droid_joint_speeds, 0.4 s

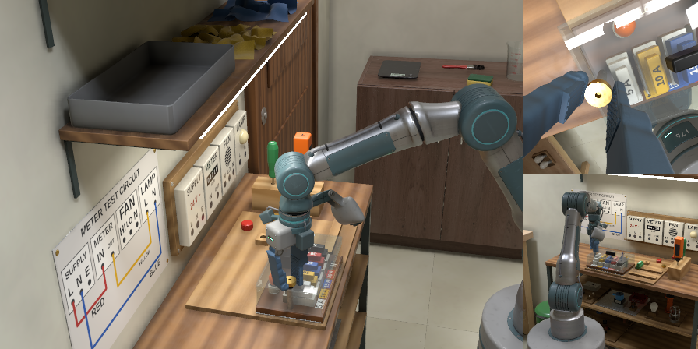R joints 1 25 87 -1 68 -122, 603 -17 102, 1 -1 -100, -86 -51 0, 26. Torso joints 26. Base. Camera 740 1211 984, -5 -89 -45, -100 8 -4

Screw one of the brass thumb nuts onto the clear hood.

[-0.05, 0.00, 0.01, -0.01, -0.01, 2.20, 0.78, 0.000, 0.000, 0.000, 0.000]
